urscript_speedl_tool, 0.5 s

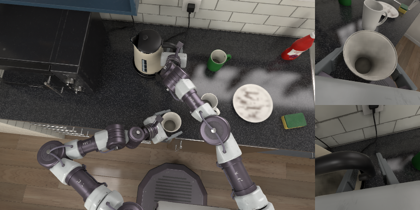R 88 916 530, 12 54 83, 99 -5 -11, 47. L 77 982 182, 74 56 38, 45 0 -89, 104. Camera 1045, 0 97 26, 100 0 0

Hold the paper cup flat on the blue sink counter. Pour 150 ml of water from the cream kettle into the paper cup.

speedl(in_tool([0.000, 0.001, 0.000, 0.00, -0.01, 0.01]), a=5) # right
rq_move(254) # right
speedl(in_tool([0.000, 0.000, 0.001, 0.00, 0.00, 0.00]), a=5) # left
rq_move(76) # left
